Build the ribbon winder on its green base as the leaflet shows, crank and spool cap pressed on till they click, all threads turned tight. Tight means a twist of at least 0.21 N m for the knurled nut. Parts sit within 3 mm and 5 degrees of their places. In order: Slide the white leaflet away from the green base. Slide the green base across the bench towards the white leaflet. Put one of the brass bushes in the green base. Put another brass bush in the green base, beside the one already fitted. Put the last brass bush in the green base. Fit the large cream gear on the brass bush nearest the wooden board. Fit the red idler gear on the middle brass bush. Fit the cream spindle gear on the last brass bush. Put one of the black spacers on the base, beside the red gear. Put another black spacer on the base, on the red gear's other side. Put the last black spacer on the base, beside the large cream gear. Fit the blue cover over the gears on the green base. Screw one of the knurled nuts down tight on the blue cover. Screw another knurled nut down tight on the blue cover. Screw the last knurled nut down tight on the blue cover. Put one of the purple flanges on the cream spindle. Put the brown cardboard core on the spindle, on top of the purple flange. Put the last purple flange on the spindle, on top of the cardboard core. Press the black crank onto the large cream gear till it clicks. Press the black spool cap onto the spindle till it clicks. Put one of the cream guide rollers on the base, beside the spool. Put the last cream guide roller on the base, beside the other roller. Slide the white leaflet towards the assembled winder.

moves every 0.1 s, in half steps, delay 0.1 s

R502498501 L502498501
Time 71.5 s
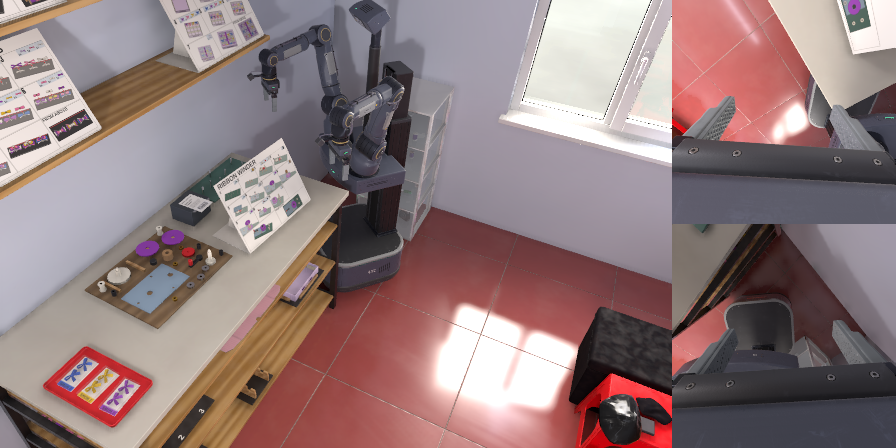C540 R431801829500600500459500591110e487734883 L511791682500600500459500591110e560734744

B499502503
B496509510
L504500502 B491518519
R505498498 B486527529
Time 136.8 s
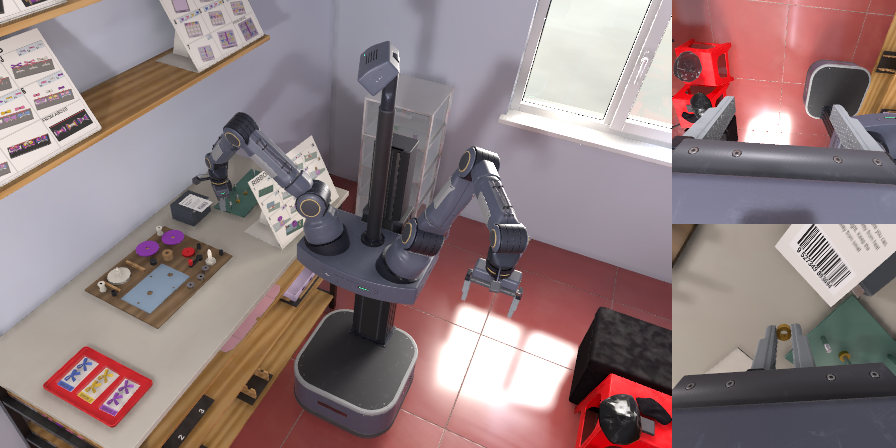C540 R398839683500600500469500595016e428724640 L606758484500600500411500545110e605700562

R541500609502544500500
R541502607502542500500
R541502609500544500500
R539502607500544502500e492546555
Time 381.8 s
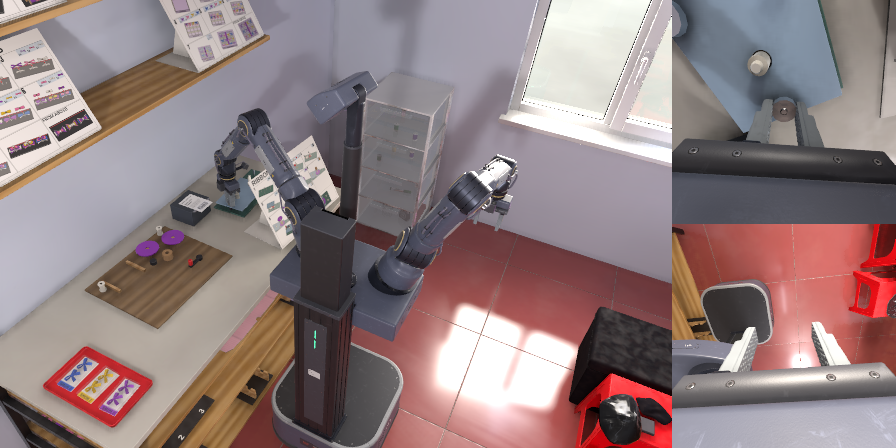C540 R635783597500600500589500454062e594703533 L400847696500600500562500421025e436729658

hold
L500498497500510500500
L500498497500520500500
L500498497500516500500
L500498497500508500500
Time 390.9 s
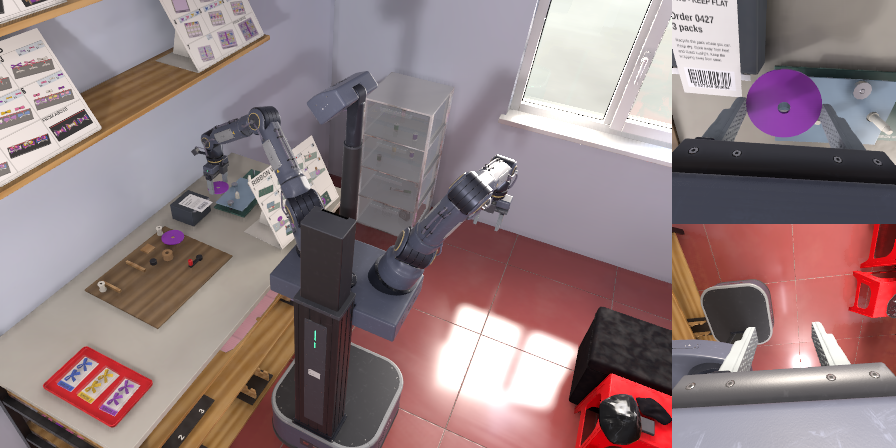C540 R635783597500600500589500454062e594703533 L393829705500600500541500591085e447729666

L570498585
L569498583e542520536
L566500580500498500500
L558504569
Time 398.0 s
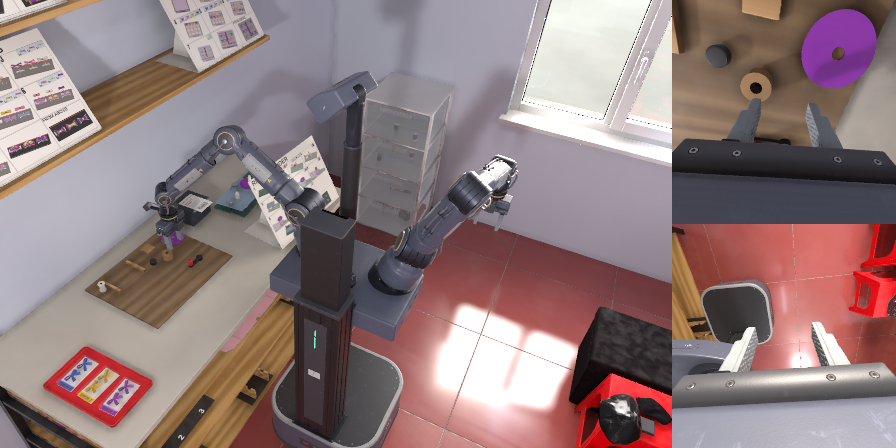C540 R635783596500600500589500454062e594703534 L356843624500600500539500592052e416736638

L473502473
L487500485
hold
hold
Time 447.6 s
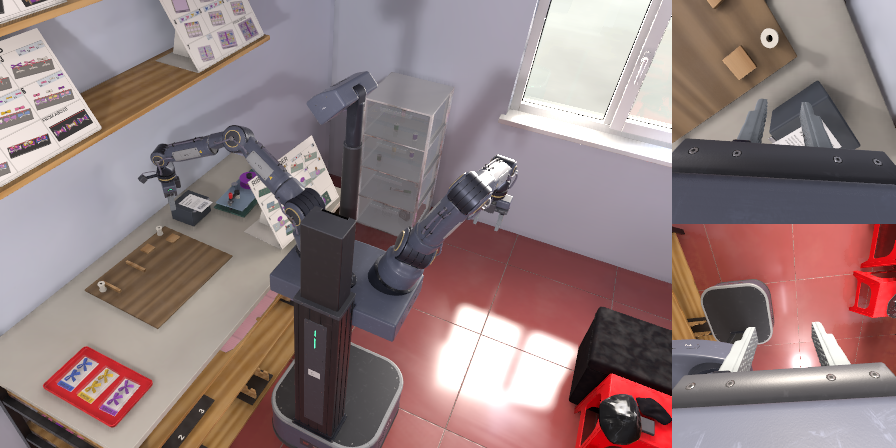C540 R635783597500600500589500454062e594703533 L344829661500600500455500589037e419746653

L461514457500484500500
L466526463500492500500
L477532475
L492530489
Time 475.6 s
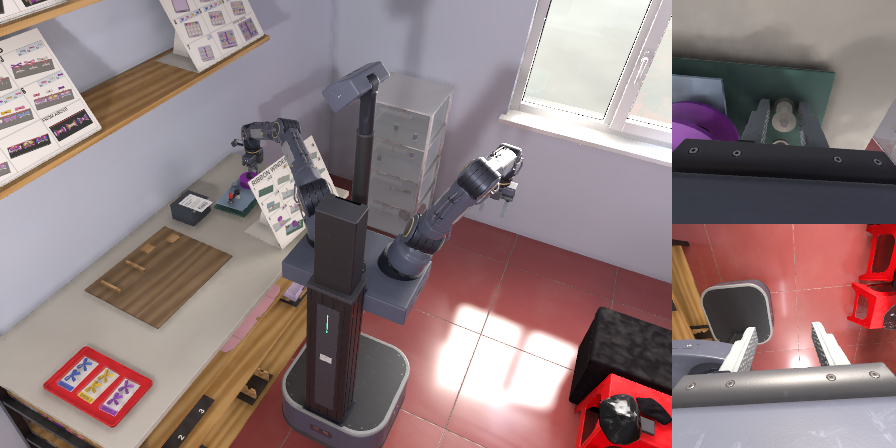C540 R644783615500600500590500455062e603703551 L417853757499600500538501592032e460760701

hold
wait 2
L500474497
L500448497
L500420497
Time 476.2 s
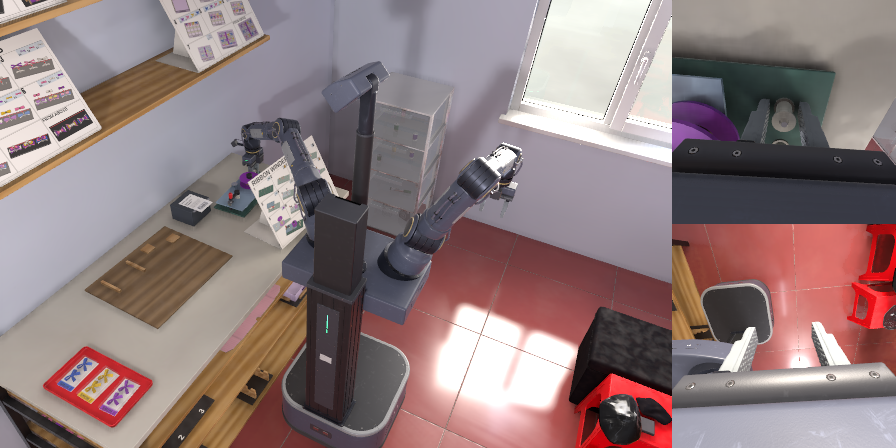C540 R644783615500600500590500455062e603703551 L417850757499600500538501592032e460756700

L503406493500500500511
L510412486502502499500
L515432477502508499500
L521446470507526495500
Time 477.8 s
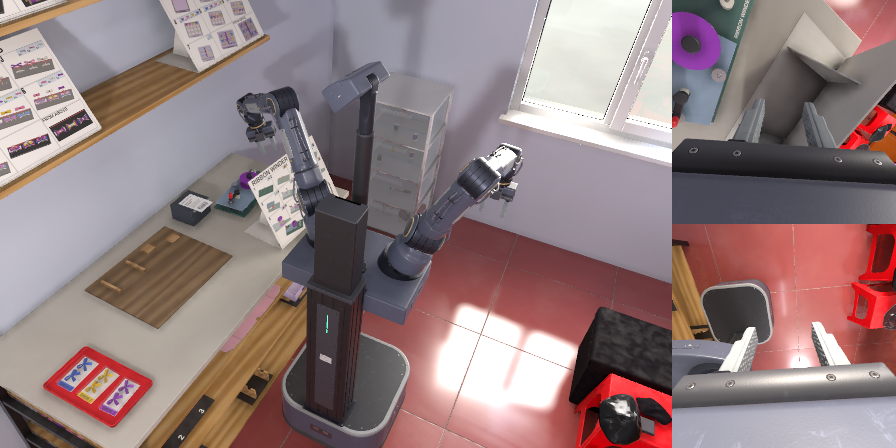C540 R644783615500600500590500455062e603703551 L445795718538592496592462488043e461708658

L536444437493552483500
L529458447492546486500
L519476462493536490500
L513500476495522493500
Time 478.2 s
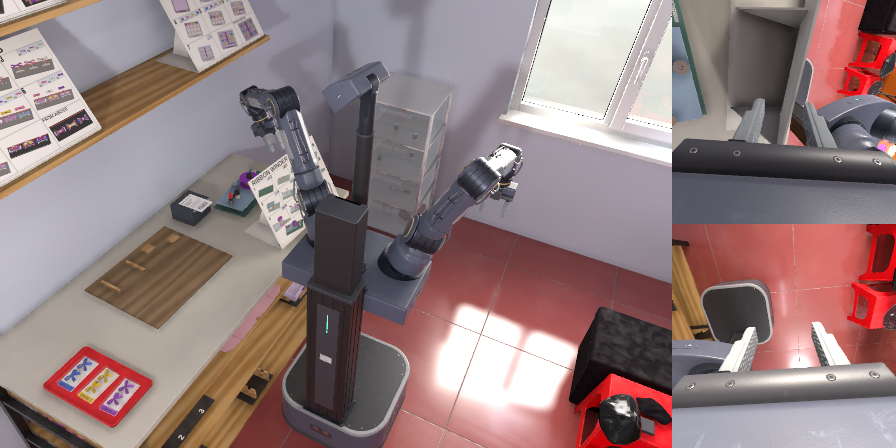C540 R644783614500600500590500455062e603703551 L452785705543588478577452459043e462705654

L507516485
L503516493
hold
hold
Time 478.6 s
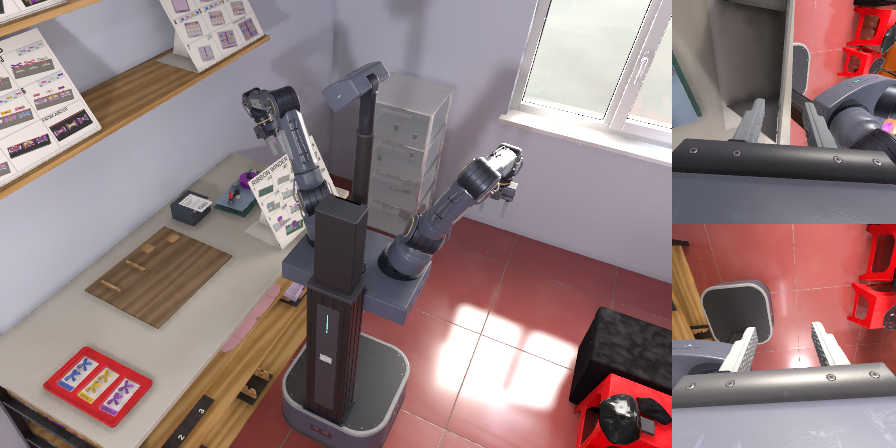C540 R644783615500600500590500455062e603703551 L453787703543586474573450454043e462706654

hold
L505510494
L511524492
L516534488
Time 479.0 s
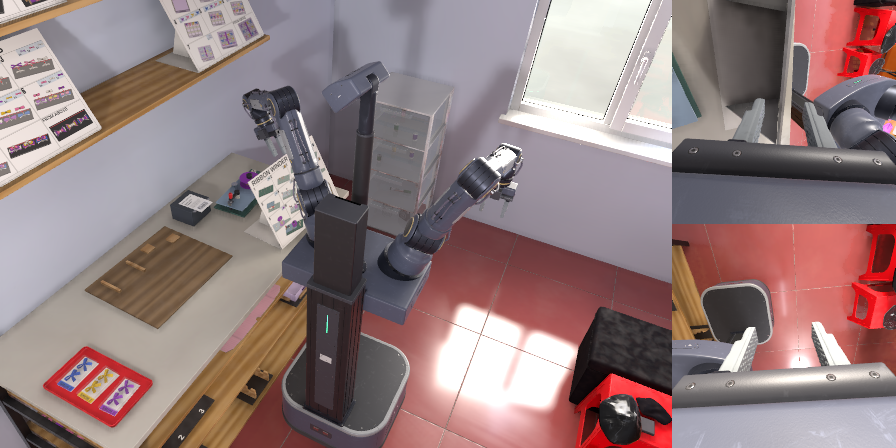C540 R644783615500600500590500455062e603703551 L454789702543586474574450455043e462706654

L518536487
L518534487
L515528490
L508514494
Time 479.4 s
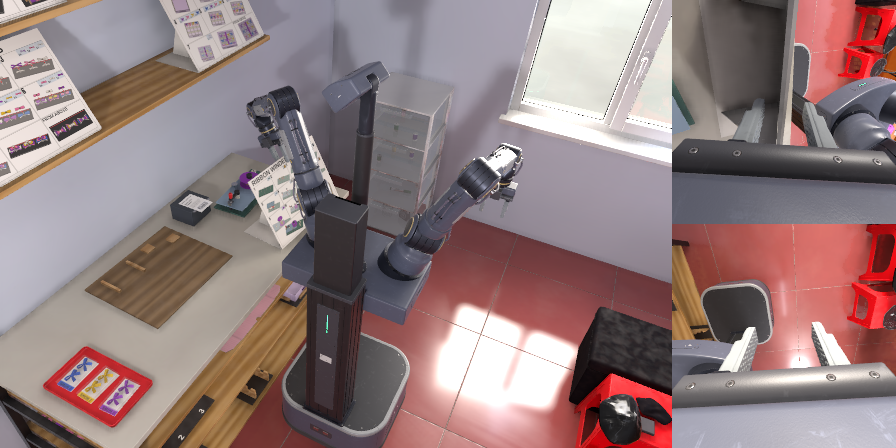C540 R644783615500600500590500455062e603703551 L458797700543586474573450455043e462706655

hold
hold
L499498498500500500460
L499498498500500500460
L500500497500500500460
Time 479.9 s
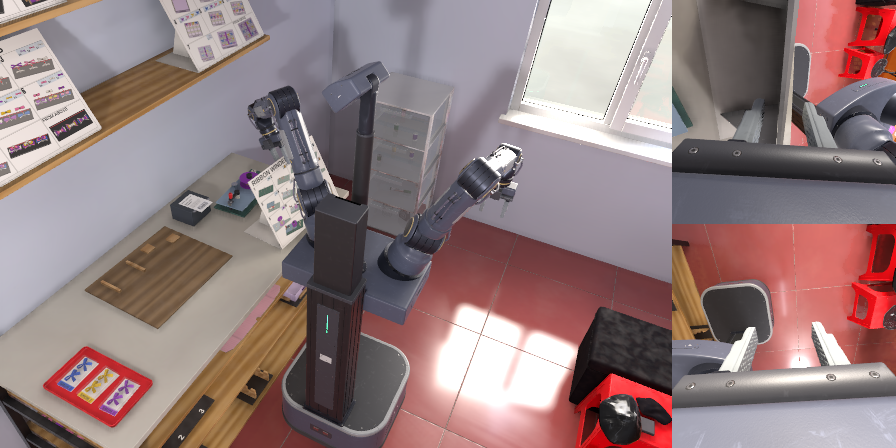C540 R644783615500600500590500455062e603703551 L458797700543586474573450455039e462706655

L500500497501500502461
hold
L499498498500500500500
hold
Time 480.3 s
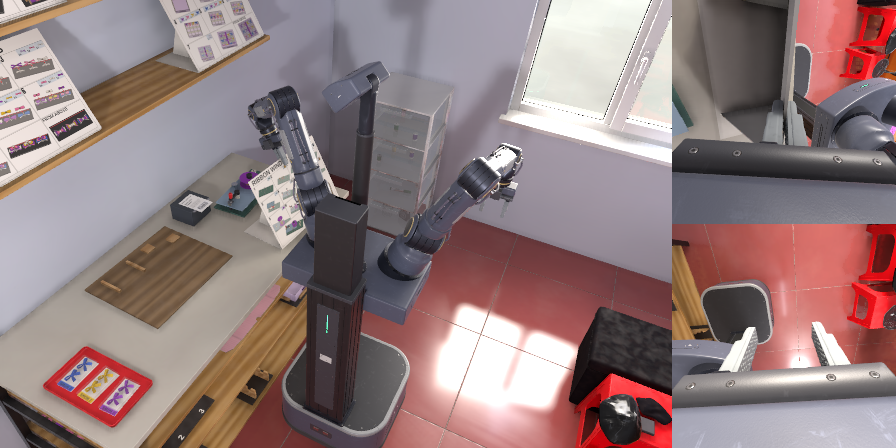C540 R644783615500600500590500455062e603703551 L458797700543587474574450454003e462706655

hold
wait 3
L499486498
L495476496500498500500
L485478489500496500500
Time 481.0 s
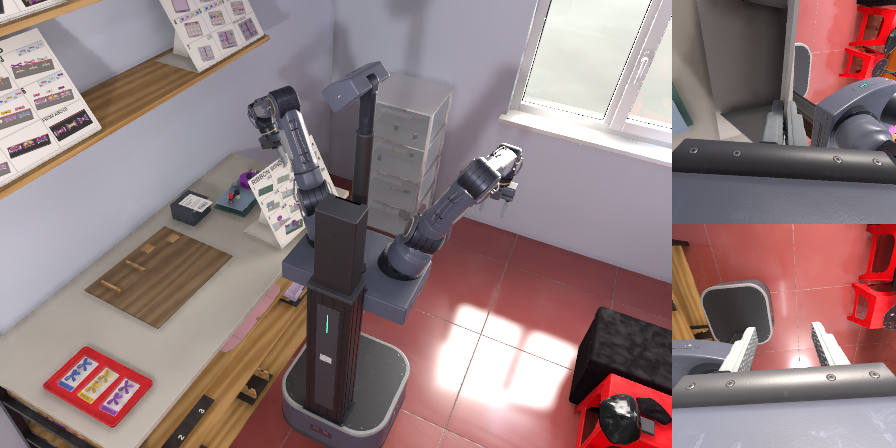C540 R644783615500600500590500455062e603703551 L457795700543587475574450455003e462705653

L472486481499494498500
L464494477499494498500
L458496476
L460498475500496500500
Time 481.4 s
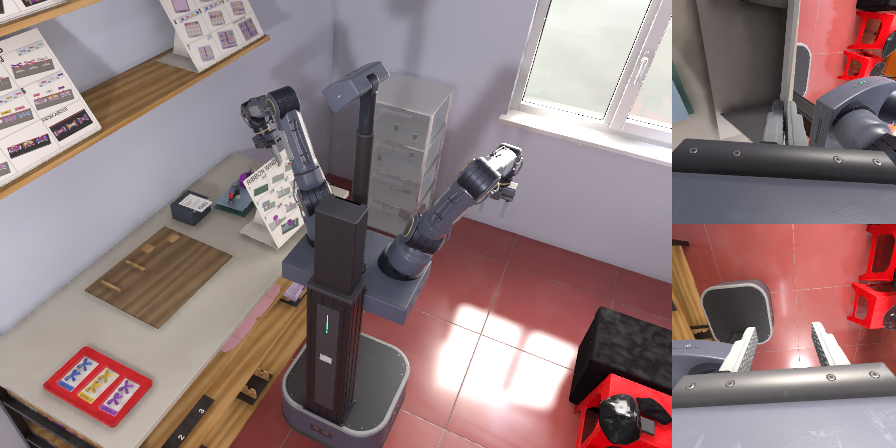C540 R644783615500600500590500455062e603703551 L449794695544587476576450458003e462705652

L459498473500494500500
L459498473499494498500
L458496476499496498500
L458498476500496500500
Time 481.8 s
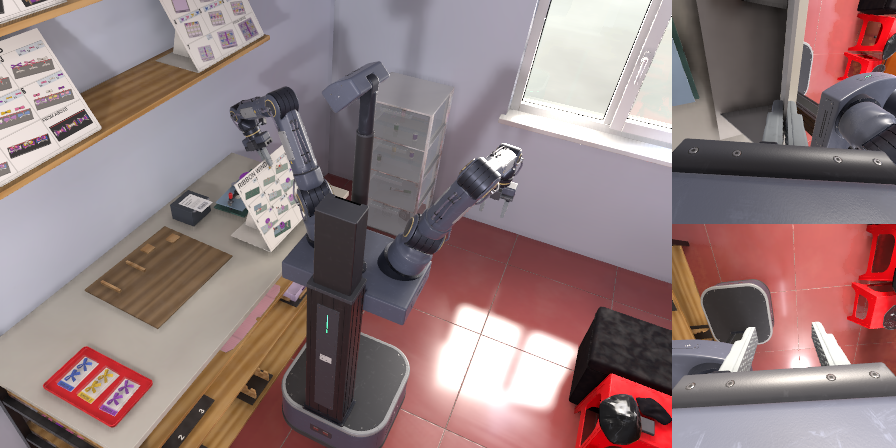C540 R644783615500600500590500455062e603703551 L442794691545586477577450460003e460705652

L464500477500494500500
L474504481
L485510489
L494516495
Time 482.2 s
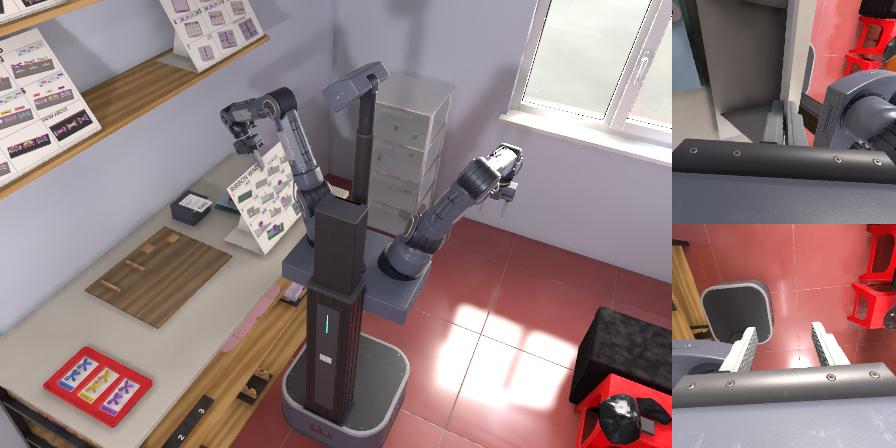C540 R644783614500600500590500455062e603703551 L436796687545587479578450462003e459706653

L498516497
L500510497
hold
hold
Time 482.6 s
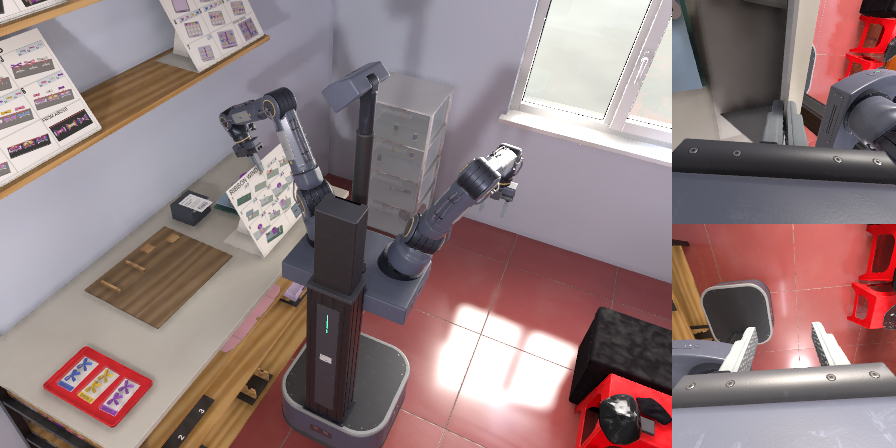C540 R644783614500600500590500455062e603703551 L435797687545586479578450462003e459707654

L499498498
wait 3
L502500499500500500540
L502500499500500500540
L502500499500500500540
L502498499500500500533
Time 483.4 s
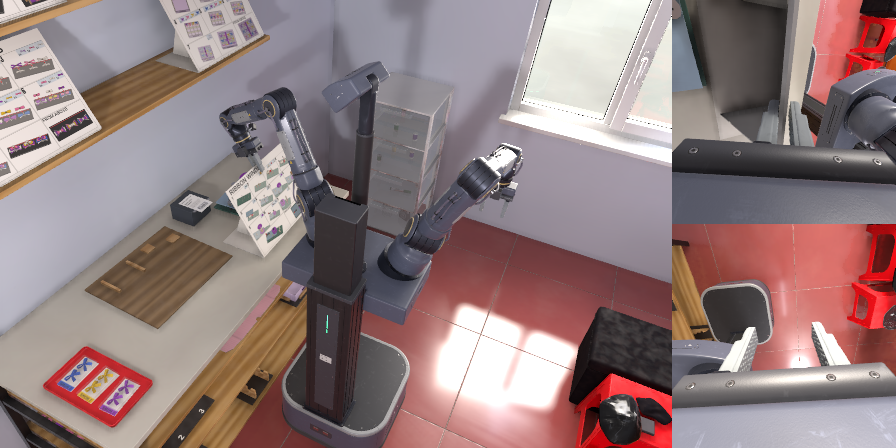C540 R644783615500600500590500455062e603703551 L436798687545586479578450462033e459707654

hold
hold
L499498498
L491486501
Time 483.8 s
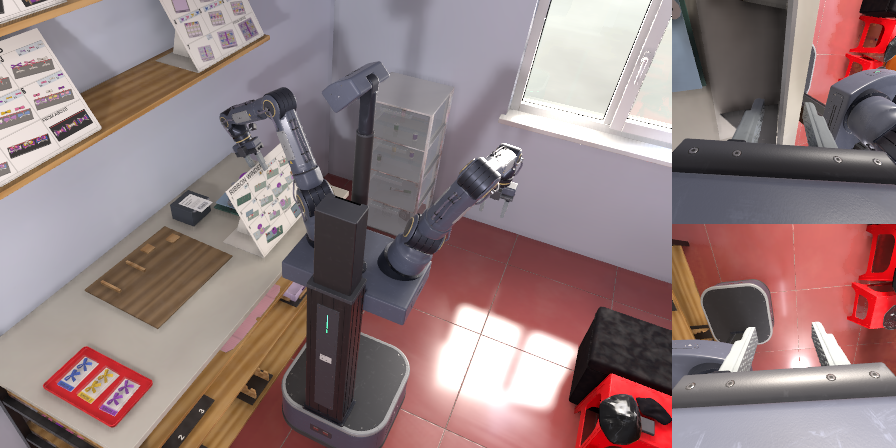C540 R644783614500600500590500455062e603703551 L436797687545586479578450462044e459707654

L483470507
L475450510
L474438509500500500526
L498440487
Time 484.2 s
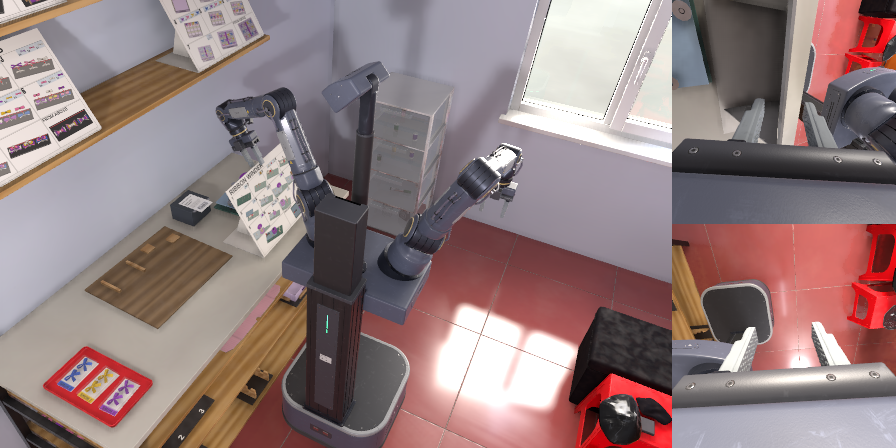C540 R644783615500600500590500455062e603703551 L431788689545587479578450462058e458707654

L531448461
L554456442
L559462438
L550468447
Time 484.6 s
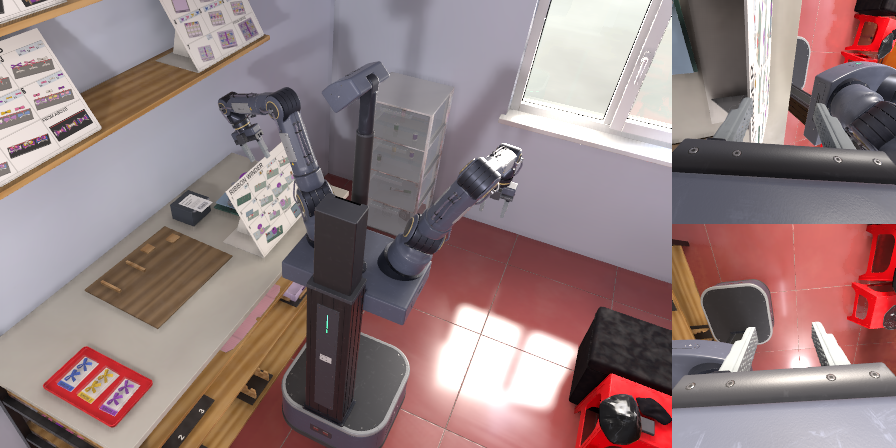C540 R644783614500600500590500455062e603703551 L441778678545587479578450462070e464700639

L535476460
L519486479
L509494491
hold
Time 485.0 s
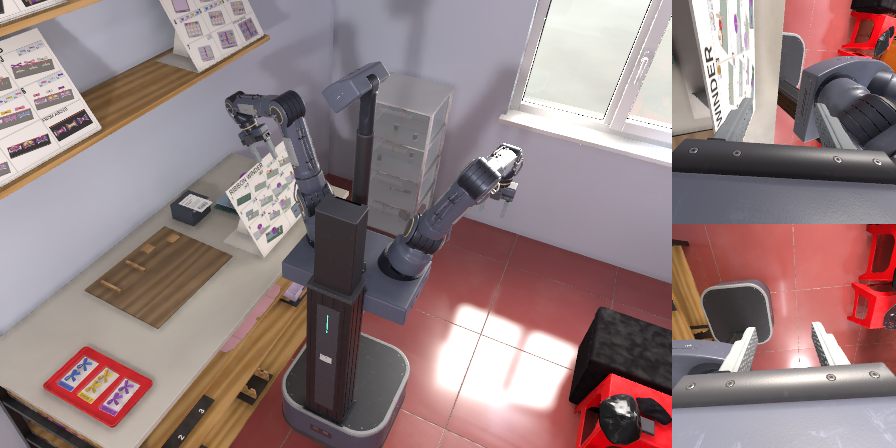C540 R644783614500600500590500455062e603703551 L445775674545587479578450462070e467699631

hold
hold
hold
hold
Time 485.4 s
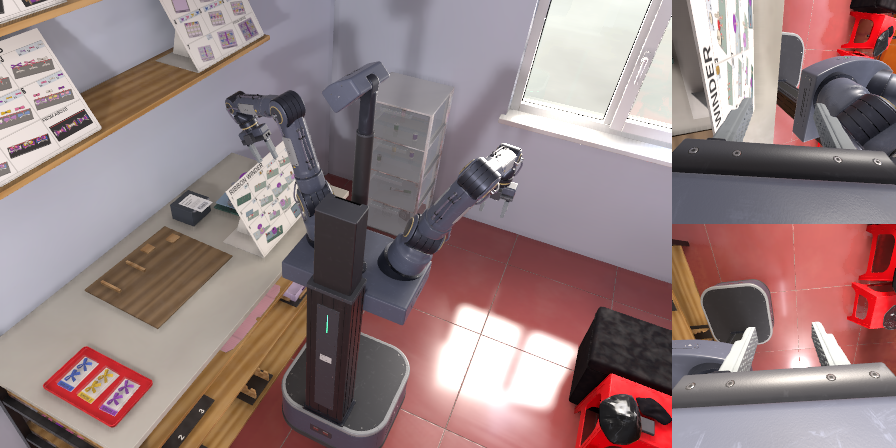C540 R644783614500600500590500455062e603703551 L445775674545587479578450462070e467699631

L500500500
hold
hold
hold
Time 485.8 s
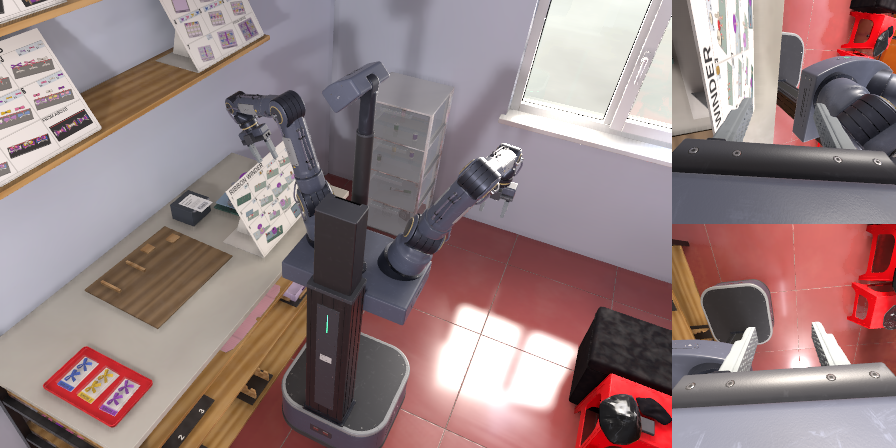C540 R644783614500600500590500455062e603703551 L445775674545586479578450462070e467699631

done
